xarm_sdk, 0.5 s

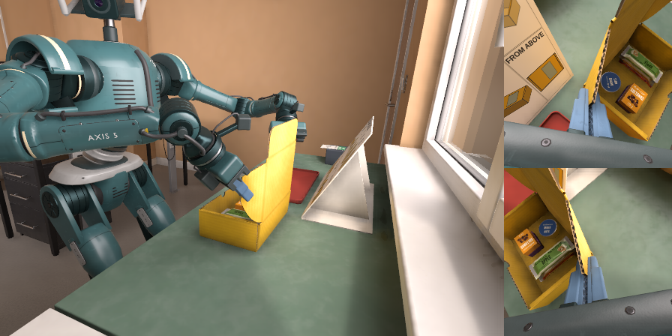R 541 -154 156, 30 59 -75, 87 -49 -3, 2. L 542 152 155, 30 -59 -75, -88 -48 2, 2. Base. Camera 765 -640 380, -38 87 -30, 91 41 3
right.set_servo_cartesian([540.8, -153.8, 156.1, -177.5, -41.3, 58.9])
right.set_gripper_position(17)
left.set_servo_cartesian([541.6, 151.7, 154.9, 178.1, -41.4, -60.1])
left.set_gripper_position(16)
base.move(0.0, 0.0, 0.0)

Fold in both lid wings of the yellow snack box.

right.set_servo_cartesian([523.0, -141.8, 154.9, -178.6, -41.6, 37.1])
right.set_gripper_position(0)
left.set_servo_cartesian([524.3, 138.9, 154.6, 180.3, -42.4, -39.1])
left.set_gripper_position(0)
base.move(0.0, -0.1, 0.0)
